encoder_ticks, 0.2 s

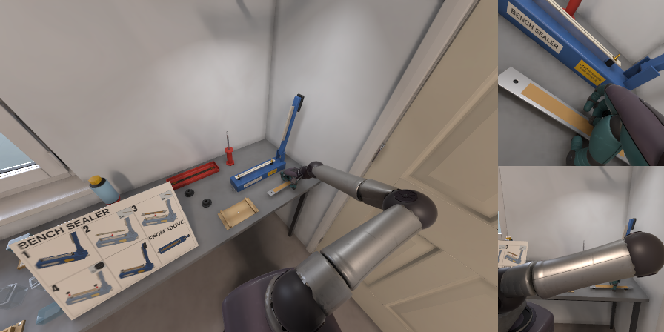R joints 78 71 63 89 -47 28 -31, 561 -265 750, 4 1 -100, 96 29 5, 27, tips 16 18 106, 16 76 107, 7 44 74, -9 40 66, -21 39 59. Torso joints 569. Base. Camera 22 127 1461, 71 -22 -67, -29 -96 0
2934,2851,2765,3061,1511,2366,1700,27,16,18,106,16,76,107,7,44,74,-9,40,66,-21,39,59,569,0,0,2048

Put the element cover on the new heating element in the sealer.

2937,2856,2772,3062,1498,2370,1709,27,16,18,106,16,77,107,7,44,74,-10,40,66,-21,39,59,568,0,0,2048
